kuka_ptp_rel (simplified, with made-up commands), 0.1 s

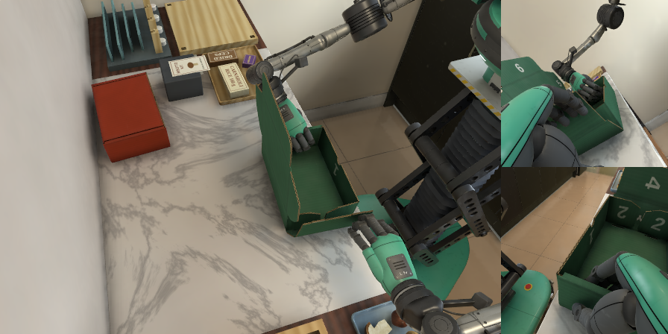R joints 48 21 -42 54 86 -98 -61, 445 -127 32, -48 0 -88, 0 100 0, 3, tips 18 41 122, 20 60 124, 4 59 123, -12 60 120, -27 60 108. L joints 35 45 -34 63 127 -88 -98, 457 227 86, -3 -59 -80, 2 80 -59, 72, tips 15 -6 124, 21 -89 125, 4 -97 124, -12 -89 121, -27 -88 109. Torso joints 357. Base. Camera 794 483 779, -18 -59 -79, -96 29 0

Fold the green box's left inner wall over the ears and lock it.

R: PTP_REL {A1 -0.01, A2 0.03, A3 0.02, A4 -0.03, A5 0.02, A6 -0.01, A7 -0.06}
R: GRIP(0.0)
L: PTP_REL {A1 -0.96, A2 -1.58, A3 1.05, A4 -0.55, A5 1.90, A6 -0.41, A7 -0.77}
L: GRIP(70.1)
L: SET_middle({middle_x -0.1, middle_y 5.8, middle_z 0.5})
L: SET_little({little_x -0.1, little_y -2.1, little_z 0.0})
